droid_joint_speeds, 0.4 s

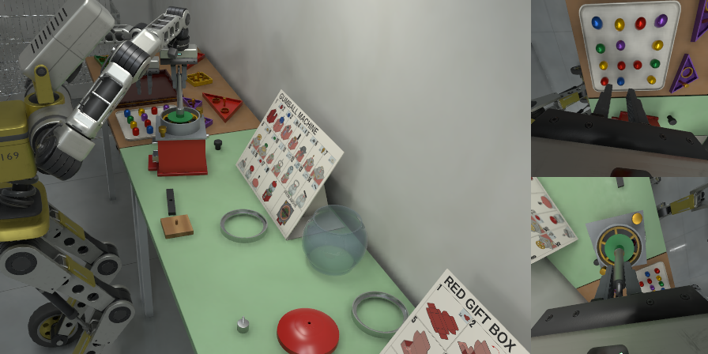R joints 135 -15 -121 50 -30 92 155, 438 95 290, 0 1 -100, -98 21 0, 18. L joints 123 75 -110 110 -78 98 -71, 379 363 157, 0 0 -100, 97 -26 0, 26. Torso joints 320. Base. Camera 29 -1518 1024, 34 77 -54, 92 -38 5

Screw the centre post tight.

[-0.01, -0.01, -0.01, -0.02, 0.01, 0.02, 0.02, 1.00, 0.00, 0.00, 0.00, 0.00, 0.00, 0.00, 0.00, 0.76, 0.000, 0.000, 0.000, 0.000]
